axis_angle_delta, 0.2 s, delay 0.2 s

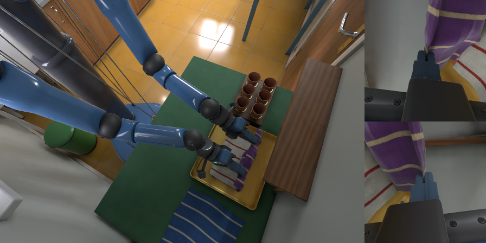R 769 -54 116, 89 1 -46, 46 1 89, 2. L 768 81 115, 89 1 -46, -46 -1 -89, 2. Base. Camera 656 -197 796, -25 30 -92, 87 48 -8

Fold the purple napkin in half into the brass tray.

right position: -2.4 -0.1 -1.9; rotation: 0.01 1.00 0.01 5.4; gripper: 0.3
left position: -2.4 -0.1 -1.9; rotation: 0.01 1.00 -0.06 5.2; gripper: 0.3
base: 0.0 0.0 0.0
